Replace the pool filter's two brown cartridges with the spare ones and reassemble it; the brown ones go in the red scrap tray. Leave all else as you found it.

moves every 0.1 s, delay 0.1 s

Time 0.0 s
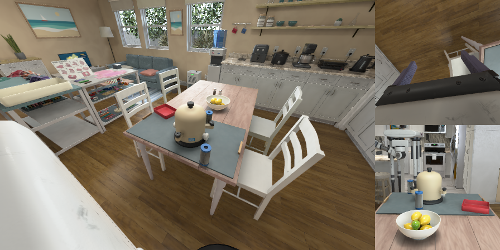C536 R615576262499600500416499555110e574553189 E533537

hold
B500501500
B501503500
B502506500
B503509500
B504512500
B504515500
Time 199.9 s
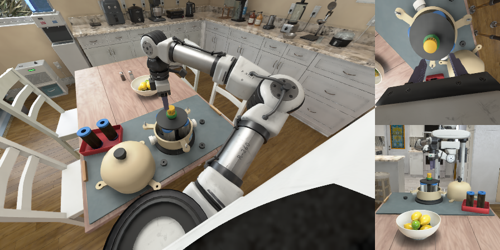C548 R473593359500600500531500405065e550546314 E473549

R462503460500488500500e486496510
R462503460500488500500e483494511
R463503460500489500500e480494512
R463503460499489500500e477498515
R462503460499488501500e472511523
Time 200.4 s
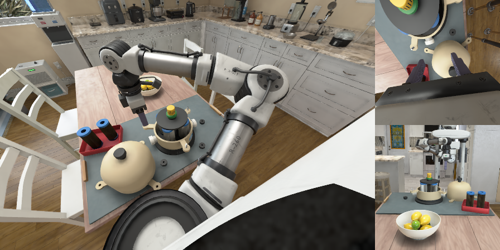C548 R455594339500600501549500413065e542544318 E473549

R463504460500488501500e469511523
R464507461500489500500e466503519
R470520468500491500500e469503515
R478534477499494500500e477508513
R489537488499497501500
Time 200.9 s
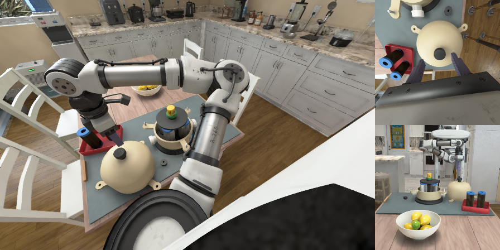C548 R436598318500600501566500425065e525546329 E473549

R496531496
R500519499
R500508501500500500500
R500502501
hold
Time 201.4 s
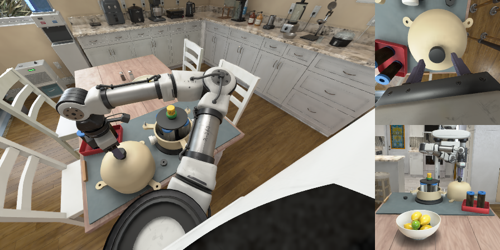C548 R433612315500600500568500427065e522552332 E473549

hold
R501510501
R502520502e501508502
R502524502e501508502
R501522501
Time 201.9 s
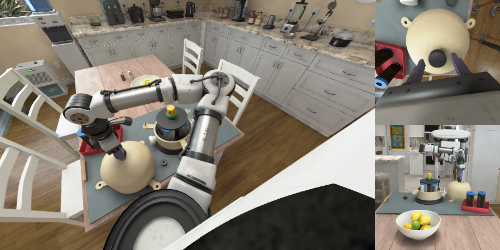C548 R433618315500600500568500427065e522554332 E473549

R501513501
R500504500
hold
R500500500500500500468
hold
hold
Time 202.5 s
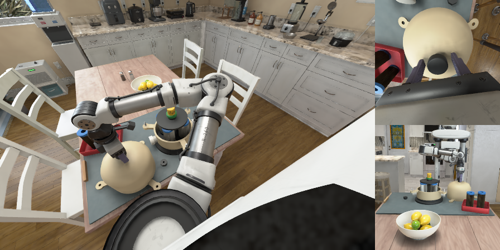C548 R433622315500600500568500427065e522556333 E473549

hold
hold
hold
R500498500
R500487500
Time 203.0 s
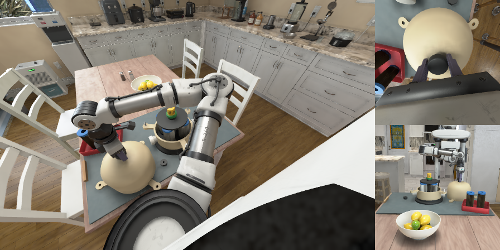C548 R433622316500600500568500427044e522556333 E473549

R500473500500501500500
R500458500e502480493
R500448500500502500500e502475491
R500444499501503500500e501474490
R500445500501503501500e501477490
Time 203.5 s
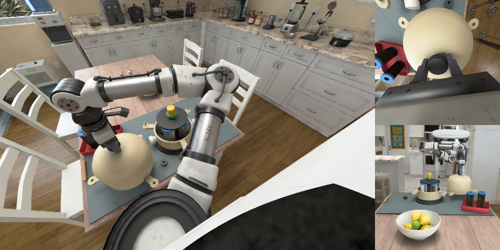C548 R434603316500600499566499425044e523549331 E473549

R502446502500503501500e502479490
R506446506500503500500e503480489
R511449511501505500500e507482488
R515452516501506500500e510485488
R520457522500507501500e514489488
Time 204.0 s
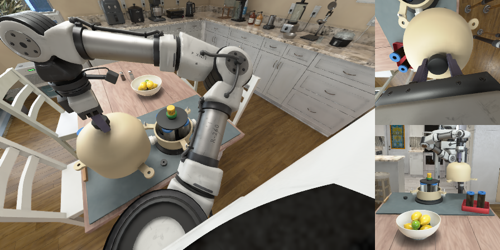C548 R437575319500600500560500420044e524538325 E473549

R525463528500508501500e517493488
R530470532500509500500e518497489
R533476535500509500500e517499490
R534481537500509500500e517502491
R535485537500509500500e516502492
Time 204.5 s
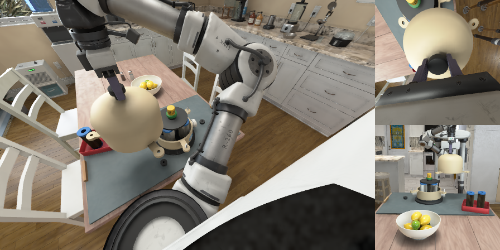C548 R452558336500600499547500412044e533534319 E473549

R535487538501510500500e514502493
R535488538501510500500e511502494
R536493539500510500500e509504495
R535501539500509500500e509506497
R531516534500508500500e511511499
